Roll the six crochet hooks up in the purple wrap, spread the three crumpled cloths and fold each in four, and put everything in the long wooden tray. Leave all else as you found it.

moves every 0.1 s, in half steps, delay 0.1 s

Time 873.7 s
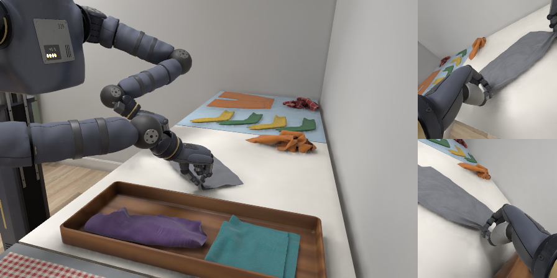C520 R497593427518597518585476547000t516541622i516556624m507545563r490543556l478542551e401547364 L465593485526596495406525477000t517459623i516445624m507455563r490457556l478458551e474531542

R503494503499500503500 L503494503499502503500
R512482508496500506500 L512482508497504508500
R518472512495500509500 L518470512497506512500
R519466513495500509500 L521466513497506512500
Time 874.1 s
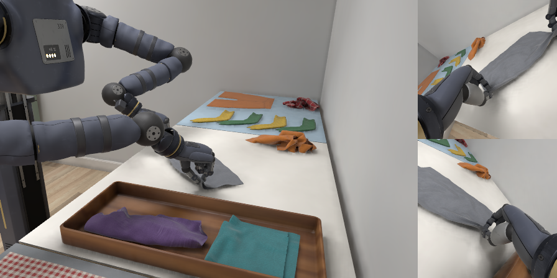C520 R499590428514598516586480547000t516541622i516556624m507545563r490543556l478542551e405545365 L467590486521598493404519480000t517459623i516445624m507455563r490457556l478458551e475527548

R521464513497500508500 L523464512499506512500
R523462512497500508500 L525462511499506512500e499450542
R526460510496500506500 L526460510499506512500e498446545
R531456511496500506500 L531456511498504510500
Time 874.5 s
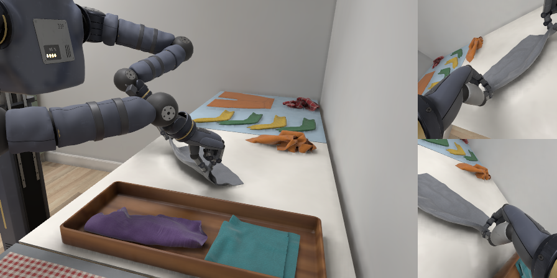C520 R504582430509599513587486548000t516541622i516556624m507545563r490543556l478542551e412541368 L472582488512599491402510484000t517459623i516445624m507455563r490457556l478458551e474516558

R533450512496500506500 L533452512498504510500
R535446511496500506500 L536448513498504510500
R534448507497500503500 L533446510500504509500
R528452505497500503500 L529450507499502507500
